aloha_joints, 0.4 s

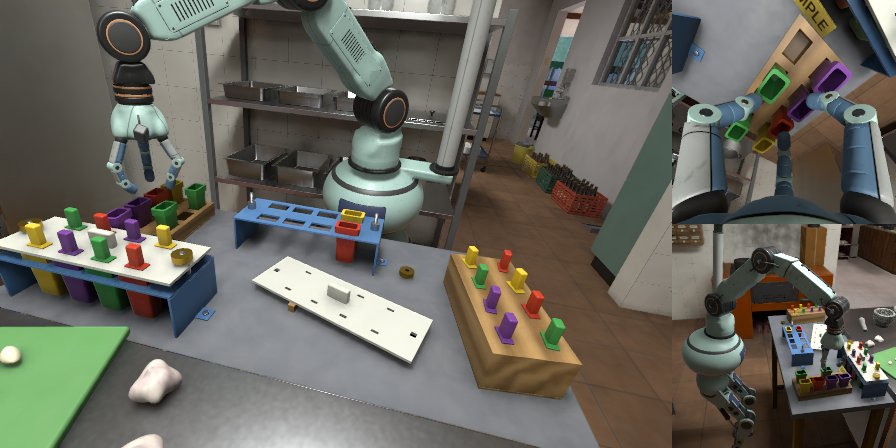R joints 36 37 75 4 62 34, 467 -352 133, -1 -1 -100, 31 -95 0, 58, tips 0 -37 146, 32 18 146, -32 19 147. Torso joints 280. Base. Camera 947 177 383, -86 -24 -45, -31 95 8
[0.636, 0.643, 1.312, 0.076, 1.087, 0.592, 0.41, 0.000, -0.037, 0.146, 0.032, 0.018, 0.146, -0.032, 0.019, 0.147, 0.280, 0.000, 0.000, 0.000]

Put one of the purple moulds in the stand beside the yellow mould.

[0.684, 0.755, 1.168, 0.089, 1.110, 0.693, 0.41, 0.000, -0.037, 0.146, 0.032, 0.019, 0.146, -0.033, 0.019, 0.147, 0.280, 0.000, 0.000, 0.000]
